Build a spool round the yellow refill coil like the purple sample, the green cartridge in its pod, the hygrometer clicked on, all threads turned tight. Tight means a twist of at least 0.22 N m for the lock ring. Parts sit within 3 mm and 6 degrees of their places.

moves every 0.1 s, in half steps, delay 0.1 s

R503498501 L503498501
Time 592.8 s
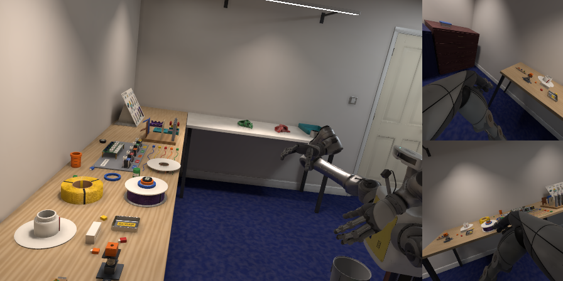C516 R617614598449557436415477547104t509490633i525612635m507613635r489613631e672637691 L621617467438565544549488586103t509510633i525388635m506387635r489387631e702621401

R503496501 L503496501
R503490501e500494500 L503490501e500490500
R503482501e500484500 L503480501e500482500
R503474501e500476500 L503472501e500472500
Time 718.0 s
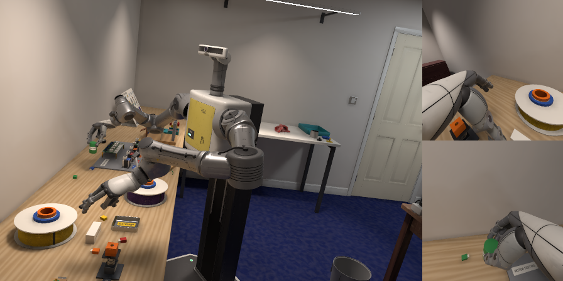C516 R368639639478589460412500547031t515527634i526573635m507575636r489547560e434625725 L427639487451587509551521583103t509510633i525387635m507387635r489456571e537578458

R490496390498496501500t499516496e392462429 L503498501
R492496389498496501500t499516496e396458425
R492496389498494501500t499516496e404458417
R492498389t499516496e414460410
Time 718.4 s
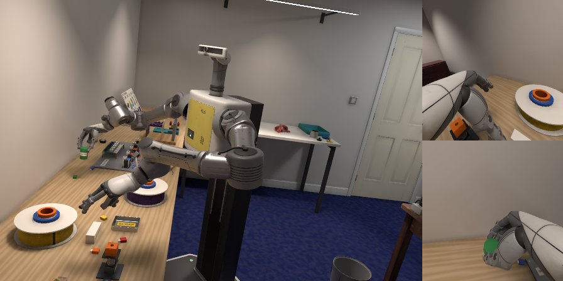C516 R365639615479589460411499545031t515527634i526573635m507575636r489547560e412619710 L427639487451587509551521583103t509510633i525387635m507387635r489456571e537578458

R492498389498496501500t499516496e422460404
R495498390498496501500t499516496i498492498e429458401
R499498390499494498500t499516496e437456399
R501496389499494498500t499516496e445452393
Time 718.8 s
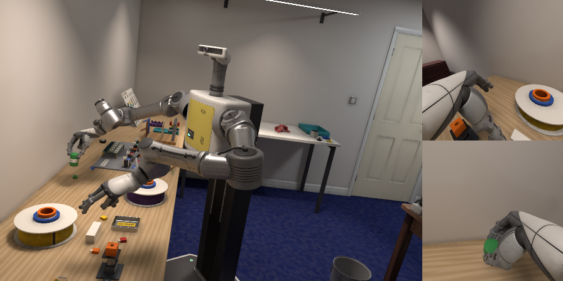C516 R364639594479589459410498543031t515527634i526573635m507575636r489547560e395610689 L427639487451587509551521583103t509510633i525387635m507387635r489456571e537578458

R505496387t499516496e452450388
R507498388499496498500t499516496e460446386
R510496389501494497500t499516496e469444386
R508496390t499516496e478444387
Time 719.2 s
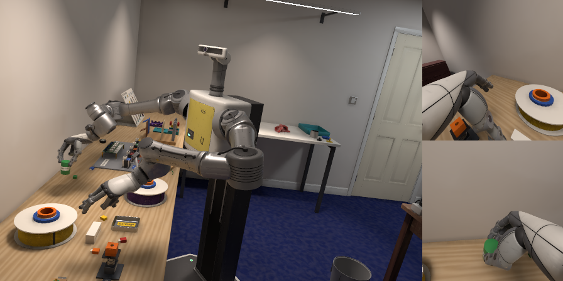C516 R364639567481589459408499540031t515527634i525573635m507575636r489547560e385600666 L427639487451587509551521583103t509510633i525387635m507387635r489456571e537578458

R508496390500496500500t499516496e489450386
R510496389500494500500t499516496e500464387
R510496389t499516496e511484391
R513498390499496498500t499516496
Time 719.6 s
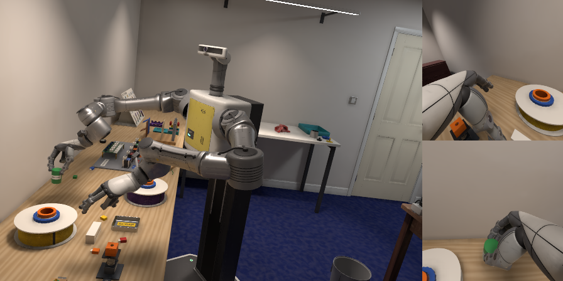C516 R366639543483590459407499536031t515527634i525573635m507575636r489547560e382589642 L427639487451587509551521583103t509510633i525387635m507387635r489456571e537578458

R515498391499496498500t499516496
R523502394499494498500t499516496e531492397
R530506400t499516496e536486402
R534508413500496500500t499516496
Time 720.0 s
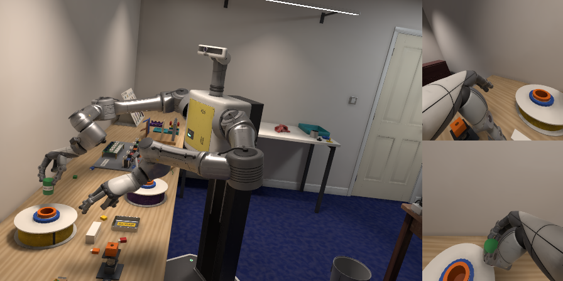C516 R369639519485590459406500534031t515527634i525573635m507575636r489547560e387587620 L427639486451587509551521583103t509510633i525387635m507387635r489456571e537578458

R534512427500496500500t498515496
R530514446t498515496
R524514462497498499500t498516496e526500457
R517510479t498516496e516492473
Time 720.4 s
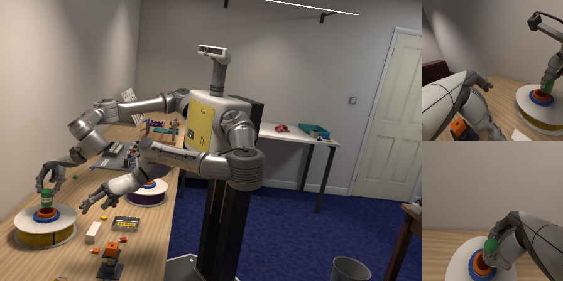C516 R376642504486590460405500532031t515527634i525573635m507575636r489547560e395586604 L427639486451587509551521583103t509510633i525387635m507387635r489456571e537578458

R509506491t498516496i500493498e510496484
R504504500t498516496e506502493
Rt498516496e503500496
R502498504t498516496i499493498
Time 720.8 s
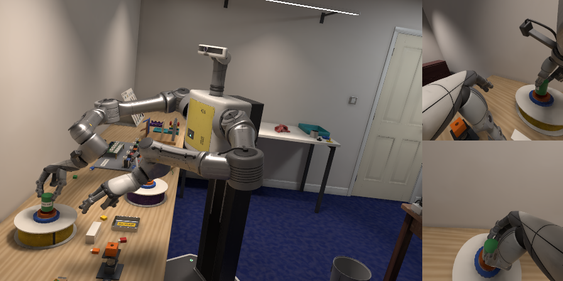C516 R378644502486590459405500531031t515527634i526572635m507575636r489547560e397585600 L427639486451587509551521583103t509510633i525387635m507387635r489456571e537578458

Rt498516496
Rt498516496
Rt498516495
R500498504t498516495 L500498504
R499496507t498516496 L498498505
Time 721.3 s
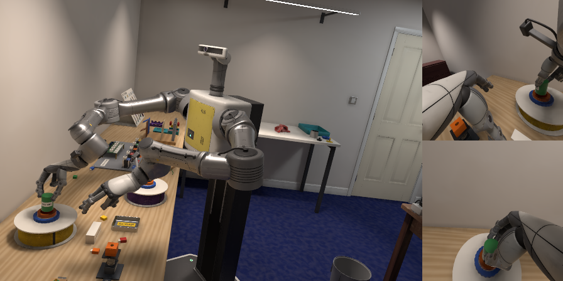C516 R378644502486590459405500531031t515527634i526572635m507575636r489547560e397585600 L427639486451587509551521583103t509510633i525387635m507387635r489456571e537578458

Rt498515496
Rt498515496
R502498504t498516496
Rt498516496
R500500504t498516496
R499502503t498516496
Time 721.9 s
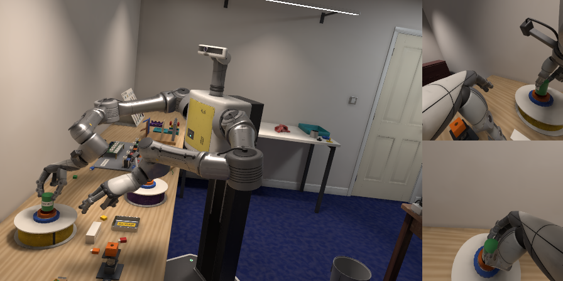C516 R377644502486590459405500531031t515527634i526572635m507575636r489547560e396585600 L427639487451587509551521583103t509510633i525387635m507387635r489456571e536578458

R499506503t498516496
R499510503t498516496
R500516504t498515496
R502522504t498515496
